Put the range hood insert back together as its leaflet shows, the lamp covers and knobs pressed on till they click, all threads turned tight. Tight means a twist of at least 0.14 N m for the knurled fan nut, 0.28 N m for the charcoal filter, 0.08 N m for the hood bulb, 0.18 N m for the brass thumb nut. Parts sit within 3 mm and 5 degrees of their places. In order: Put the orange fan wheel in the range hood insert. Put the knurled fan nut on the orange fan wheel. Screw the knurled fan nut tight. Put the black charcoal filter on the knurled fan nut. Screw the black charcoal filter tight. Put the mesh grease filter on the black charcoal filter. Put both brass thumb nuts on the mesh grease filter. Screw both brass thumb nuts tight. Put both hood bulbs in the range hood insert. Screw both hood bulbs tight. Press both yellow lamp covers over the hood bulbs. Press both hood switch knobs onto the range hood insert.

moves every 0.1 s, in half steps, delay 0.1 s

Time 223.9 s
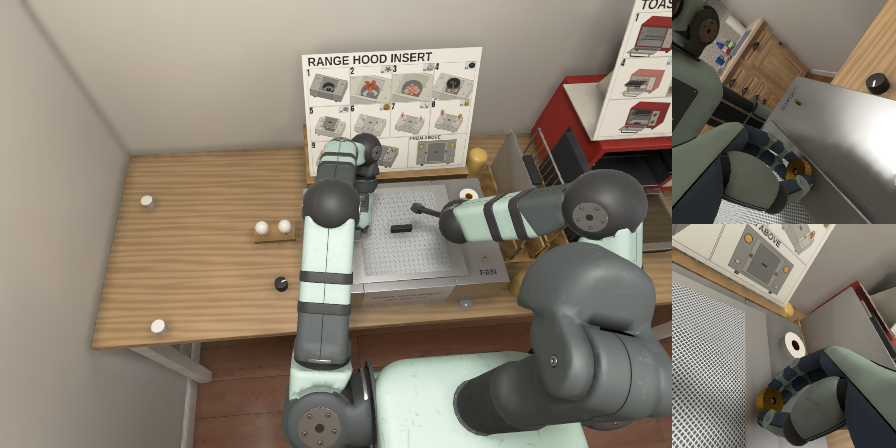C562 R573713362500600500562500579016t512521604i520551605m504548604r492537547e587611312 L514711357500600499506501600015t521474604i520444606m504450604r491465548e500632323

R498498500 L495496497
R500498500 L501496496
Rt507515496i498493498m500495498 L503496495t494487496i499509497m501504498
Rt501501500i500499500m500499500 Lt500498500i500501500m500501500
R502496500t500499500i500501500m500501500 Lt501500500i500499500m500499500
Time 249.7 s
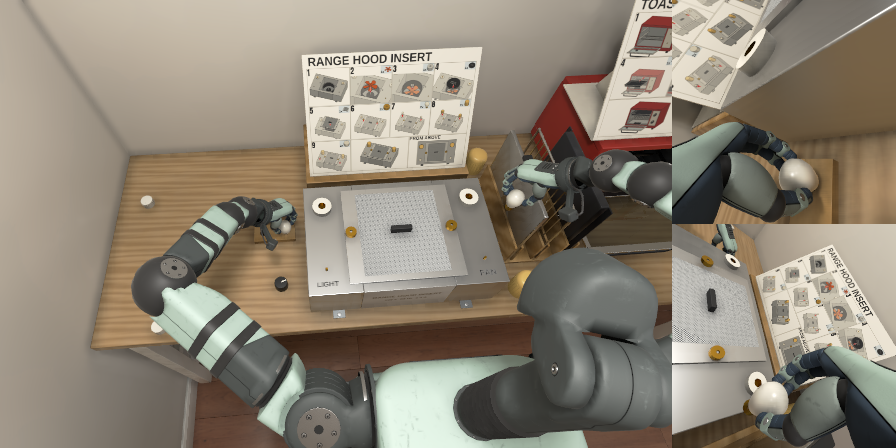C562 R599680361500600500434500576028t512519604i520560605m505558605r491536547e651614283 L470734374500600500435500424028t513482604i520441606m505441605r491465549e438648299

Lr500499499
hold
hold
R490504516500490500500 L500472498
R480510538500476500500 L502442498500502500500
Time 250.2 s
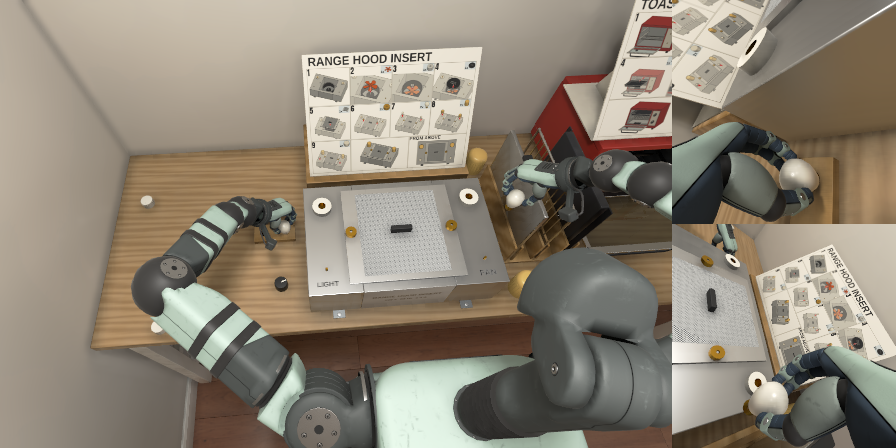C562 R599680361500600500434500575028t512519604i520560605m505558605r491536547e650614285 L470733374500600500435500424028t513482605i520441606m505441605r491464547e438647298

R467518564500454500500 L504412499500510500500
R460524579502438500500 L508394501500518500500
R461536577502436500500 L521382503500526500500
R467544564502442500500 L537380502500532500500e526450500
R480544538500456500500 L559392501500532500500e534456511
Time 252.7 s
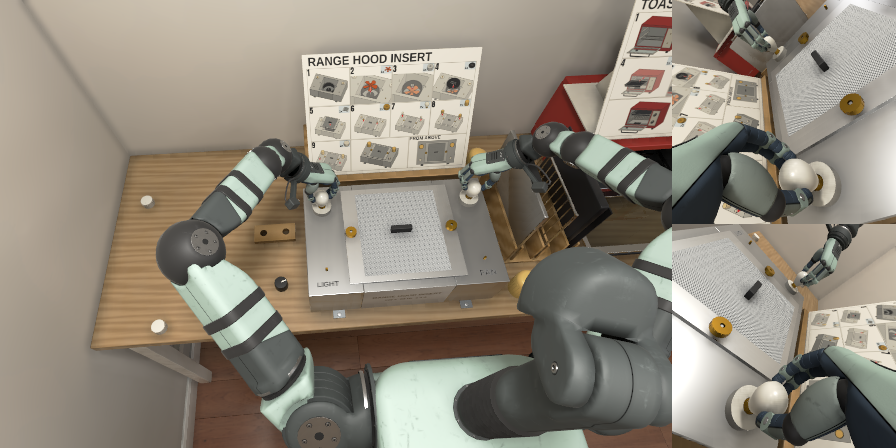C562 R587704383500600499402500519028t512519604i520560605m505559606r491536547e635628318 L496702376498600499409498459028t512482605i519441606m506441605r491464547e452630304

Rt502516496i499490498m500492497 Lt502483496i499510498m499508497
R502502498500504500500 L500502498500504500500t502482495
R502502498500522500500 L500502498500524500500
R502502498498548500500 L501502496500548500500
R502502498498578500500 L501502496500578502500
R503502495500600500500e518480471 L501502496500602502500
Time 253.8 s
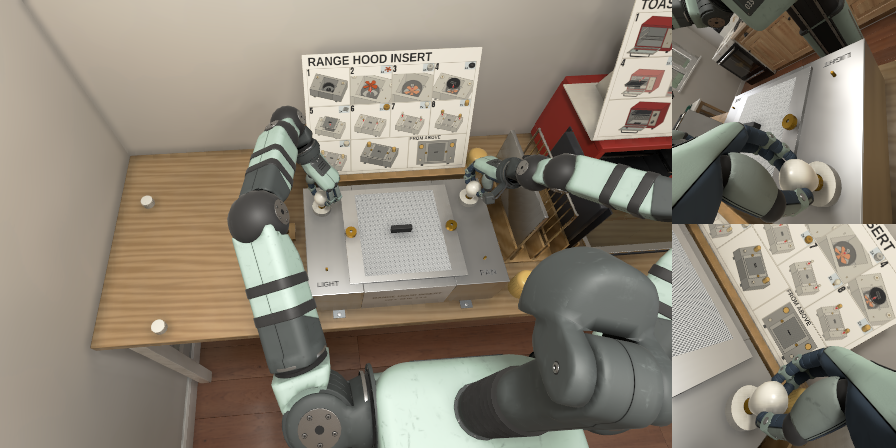C562 R587704383498600500486500599027t512519604i520560605m505558605r491536547e627616312 L496702376498600503432496573028t513482604i519441606m505442605r491464547e480638323

R499500494500612500500 L497498492498612502500
R499498494500594500500 L497498492498592500500e557520515
R497498494500568498500 L499498494500566500500
R499500494500536498500 L499498494500536502500
R499498496502512500500 L499498494500514502500
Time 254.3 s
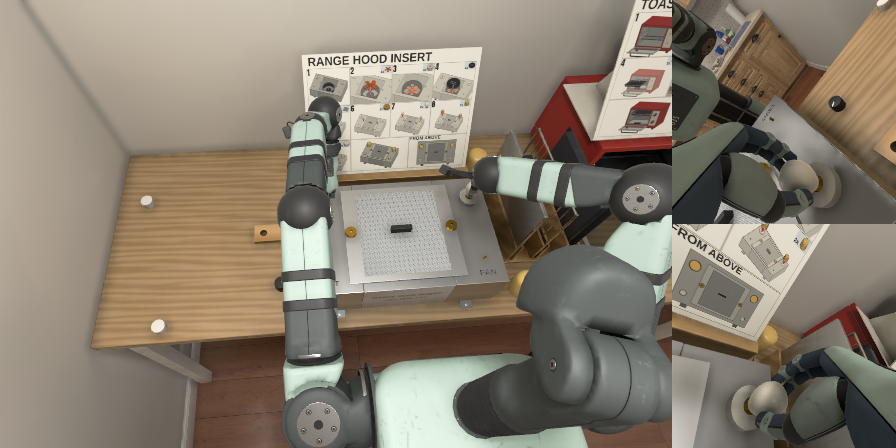C562 R587704382499600501562499579027t513519604i520560605m505558605r491536547e604616318 L496702375501600504505496600028t513482604i519442606m505442605r491464547e492641326

hold
R499498496500500500500
hold
hold
R499500496500504500500t501512497i499493498m500495498 L499498496
R499500496500506500500t500504499i500497499m500498499 L500498498t501486497i499507498m500505498
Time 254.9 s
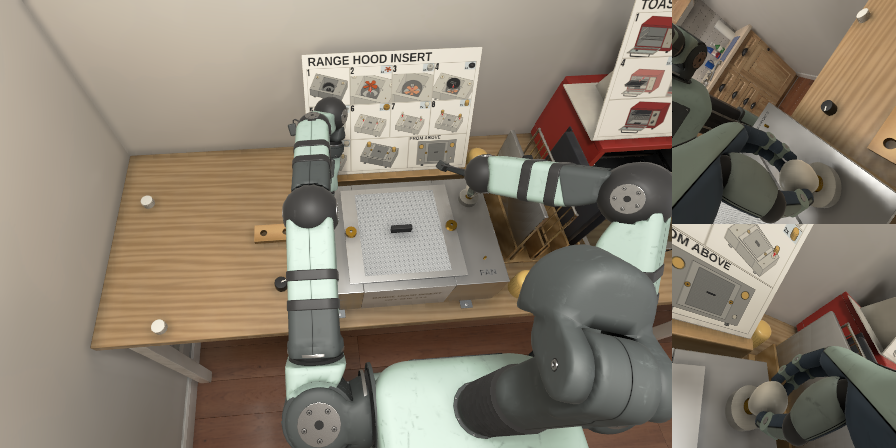C562 R587704382499600502564499577027t513519604i520560605m505558605r491536547e604616318 L496702375500600504508496600028t513482604i519442606m505442605r491464547e493641326

Rt500499500i500501500m500501500 L500498498500504500500t500495499i500502499m500502499
R499498496500502500500 L499498496500506500500t500501500i500499500m500499500
Rt500499500i500501500 L499498496500506500500
R500498498500498500500t500499500m500501500 Lt500501500
R502498502500478500500t500497500i500502500m500503500e525504502 Lt500501500i500499500m500499500
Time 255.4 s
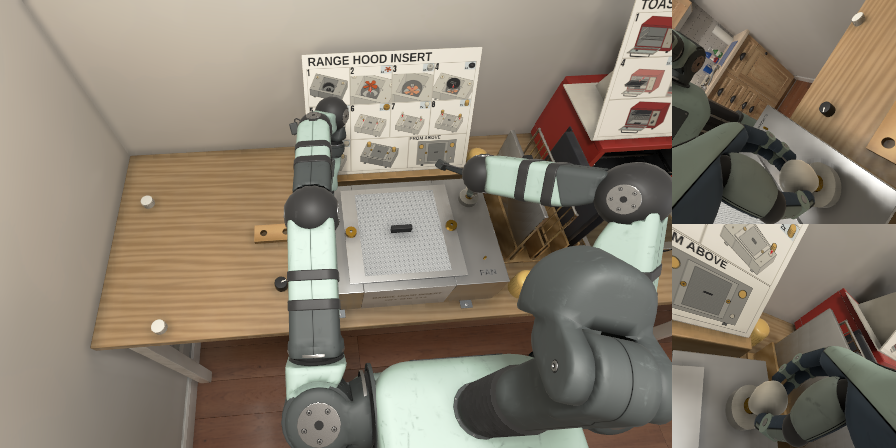C562 R587704382499600501565499576031t512517604i521562605m505561606r491536547e603616318 L496702375500600503511497599031t513484605i519440606m505440605r491464547e493642327

R503498506500452498500t500494500i499507500m500508500r500499502 L500498498502496500500t500503500i500497500m500497500
R503498504500424498500t500493500m500508500r501498505 L500496502502476500500t500506500i500492500m500492500r500501502
R502498500500402500500r501498506 L501494504500452498500t500506500i500492500m500490500r500501504
R500500498502390500500i500501500m500502500 L500496502499424496500t500503500m500494500r500502505
R498500498502388500500r500500504 L500500498499402496500t500501500r500501505
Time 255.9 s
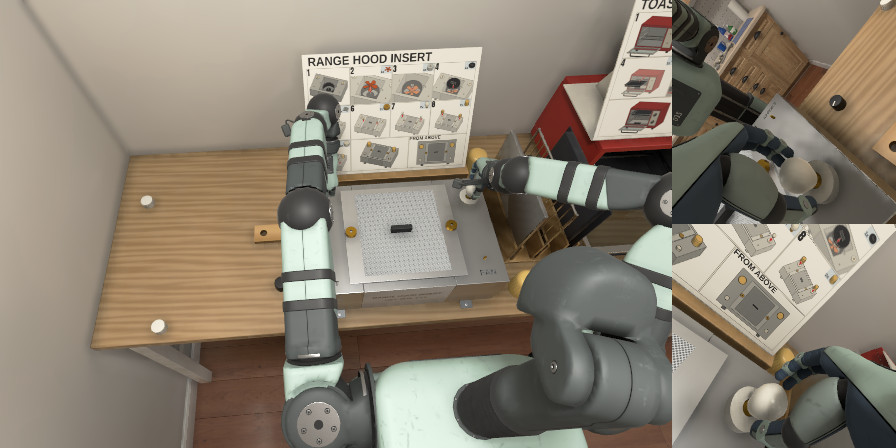C562 R587704383500600500500500600046t512510604i520569605m505569606r492534553e625616313 L496702377501600503479497598046t512490605i520432606m505431605r491466551e488644327

R498498498502390500500 L497500494500392498500r500501504
R497496496500388500500 L495498493499390496500r500500503
R497498496500388500500 L497498494499388496500
R499498496500388500500 L499498494499390496500
R502500498500388500500 L499498494500390498500
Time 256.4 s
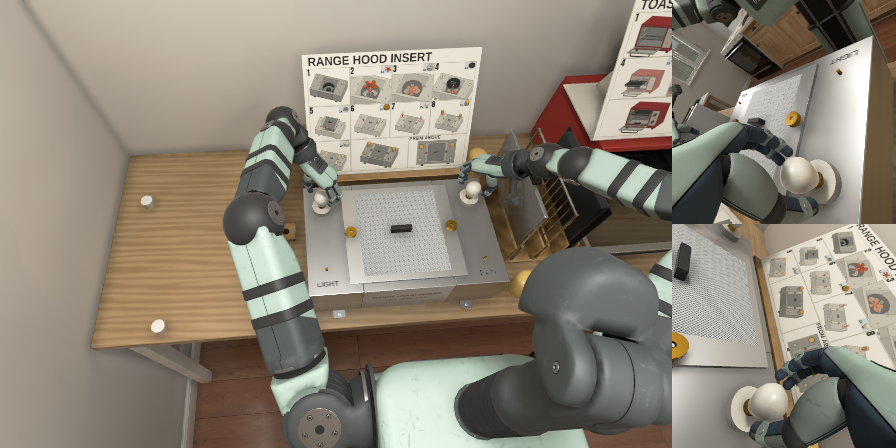C562 R586704383500600500416500554046t512510604i520568605m505569606r492534555e638624313 L495702376500600502406499535047t512490605i520431606m505431605r491466555e466634316

R502498498502388500500 L499498496500390498500e407492434
R501498496502390500500 L499498496500390498500
R501498494500390500500 L499498496500388498500
R501500494500390500500 L501498496500390498500
R503500495500390498500 L502498498500390498500
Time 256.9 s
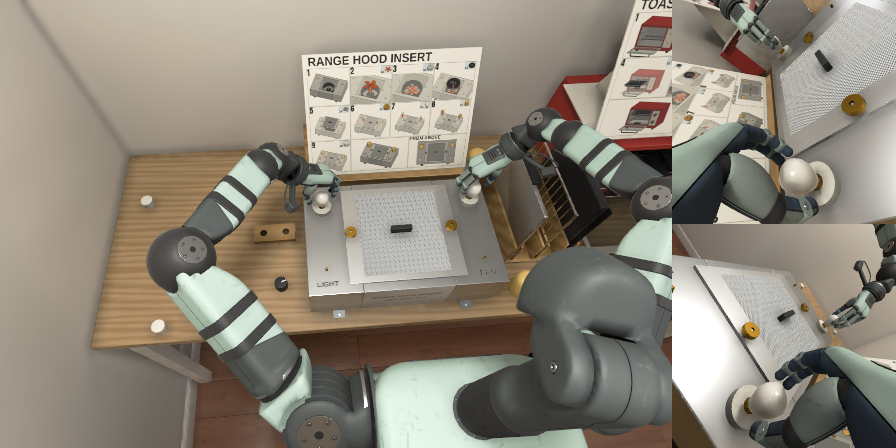C562 R587703382500600501410500456046t512510604i520568605m505569606r492534555e625634327 L495701375500600501421500439047t512490605i520431606m505431605r491466555e447632300

R505500495500390498500 L504498497500388500500
R505500495500390498500e417570541 L504498499500388500500e532472513
R505500495500390500500 L504498499500388500500
R503500495500394500500e424548518 L504498499500388500500
R503500495500414498500e438522506 L504498499500390502500
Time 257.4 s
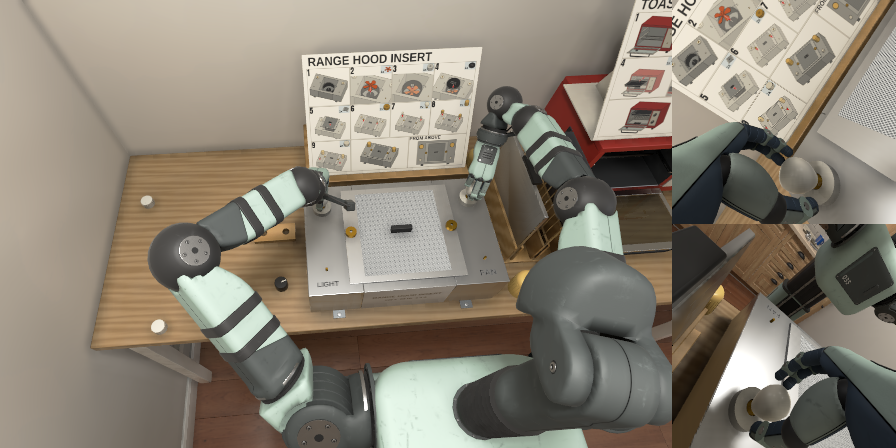C562 R587704382500600500489500401046t512510604i520568605m505569606r492534555e605649336 L495701375500600500510500400047t512490605i520431606m505431605r491466555e457624303

R501498494500436498500 L504498499498392502500
R503498495500466500500e476504500 L504498499500410502500
R503500495500488500500 L504500499500434502500e590498532
L502500500500464500500
hold
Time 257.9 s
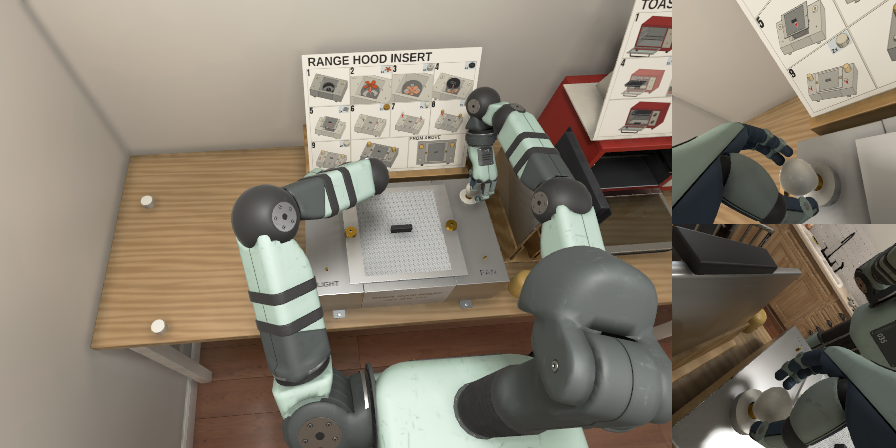C562 R588704383500600500519500402046t512510604i520568605m505569606r492534555e599648335 L496701376500600500571500429047t512490605i520431606m505431605r491466555e481621313

hold
hold
hold
hold
hold
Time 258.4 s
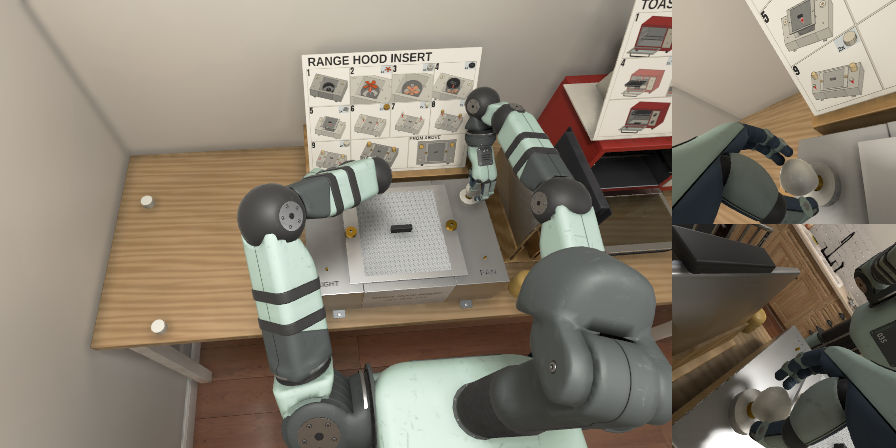C562 R588704382500600500519500402046t512510604i520568605m505569606r492534555e599648335 L496701376500600500571500430047t512490605i520431606m505431605r491466555e481621313

R501500494
hold
hold
hold
R499498494500504500500t500504500i500496500m500496500 L498500498500502500500t500496500i500503500m500503500e506496499
R497498492500508500500t500505500i500495500m500495500 L498502498500506500500t500495500i500505500m500505500e504494497
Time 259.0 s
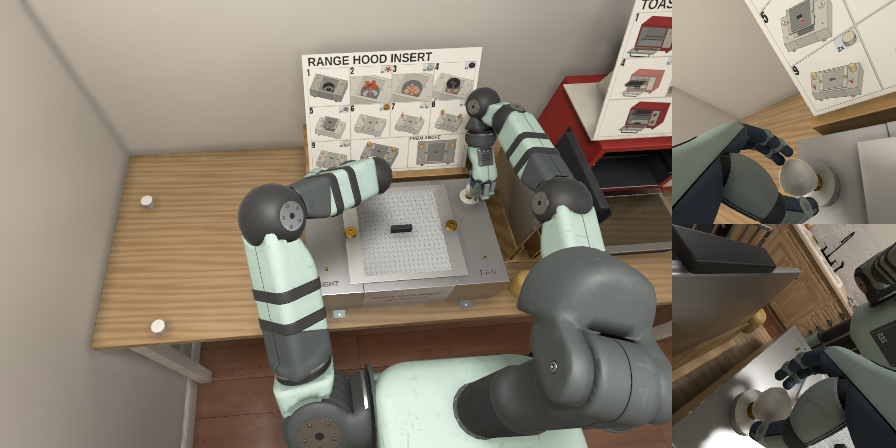C562 R588704382500600500518500402046t512510604i520568605m505569606r492534555e599648335 L496701376500600500571500430046t512490605i520431606m505431605r491466555e481620313

Rt500505500i500495500m500495500 L500500498500506500500t500495500
Rt500504500i500495500m500494500 L499500496t500496500i500505500m500505500
Rt500504500i500495500m500494500 Lt500496500i500506500m500505500
Rt500499500i500495500m500494500 Lt500496500i500506500m500505500
Ri500495500m500494500 Lt500496500i500507499m500505500
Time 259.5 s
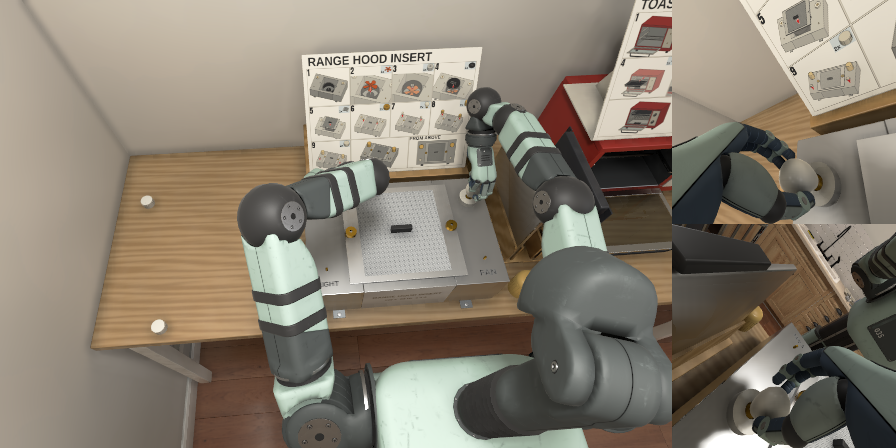C562 R587704382500600500515500401033t513515605i520560605m505560606r492534555e600647335 L495702376500600500569500428032t513483605i520439606m505439605r491466555e481620312

R501500496502504500500i500495500m500499500 L500498498500504500500t500500499i500503499m501500500
R501498496502522500500i500495500 L499498496500522500500t500494499i500505499m500502499r500500499e488492490
R499498496500546500500t500502500i500499500m500497499 L501500496500546500500t501487497i499507498m500505498r500500497
R499498496500574500500t501509499i499497499m500493498r500500499 L501498496500574500500t501482496i499510498m500507498
R497498496500596500500t501515498i499494498m500490497r500500497 L499498496500596498500t501484496m500507498
